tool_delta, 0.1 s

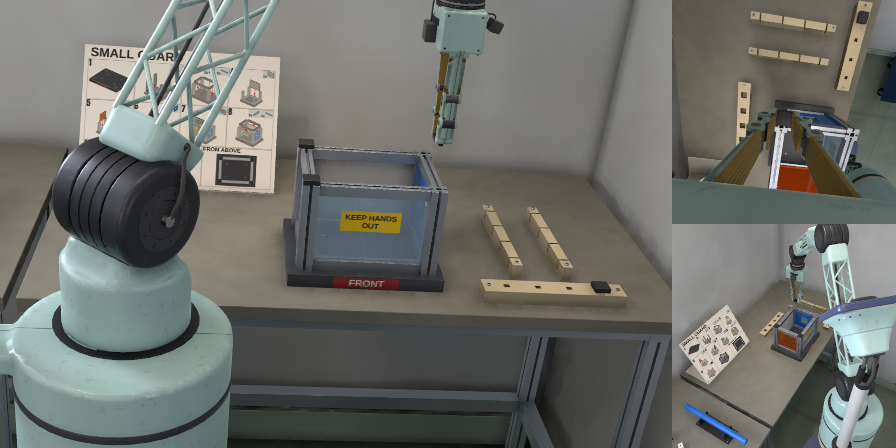R 268 637 1767, 1 100 -1, 8 -1 -100, 29. Base. Camera 888, 4 44 90, 100 -9 0

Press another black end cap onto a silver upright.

R499500505501499500472 B500500500
